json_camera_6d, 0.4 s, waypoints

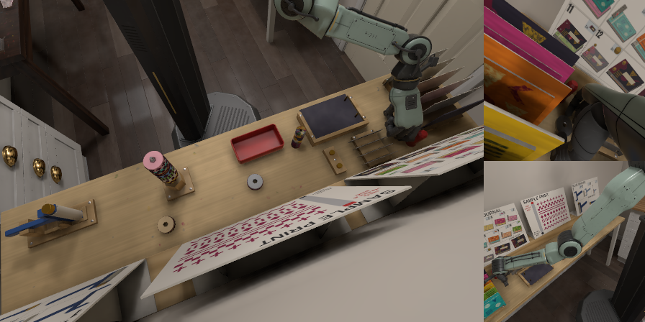R 508 -108 812, 4 36 93, 21 91 -36, 22, tips 23 27 129, 23 83 130, 8 52 90, -13 48 80. Base. Camera 740, -4 -36 -93
{"arm": {"position": [0.508, -0.108, 0.812], "rotation": [0.976, -0.214, 0.040, 0.214, 0.908, -0.359], "gripper": 0.022, "thumb": [0.023, 0.027, 0.129], "index": [0.023, 0.083, 0.130], "middle": [0.008, 0.052, 0.090], "ring": [-0.013, 0.048, 0.080]}, "base": [0.000, 0.000, 0.000]}

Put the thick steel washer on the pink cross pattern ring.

{"arm": {"position": [0.508, -0.108, 0.812], "rotation": [0.976, -0.214, 0.040, 0.214, 0.908, -0.359], "gripper": 0.006, "thumb": [0.022, 0.029, 0.128], "index": [0.023, 0.080, 0.130], "middle": [0.008, 0.052, 0.089], "ring": [-0.013, 0.048, 0.079]}, "base": [0.000, 0.000, 0.000]}
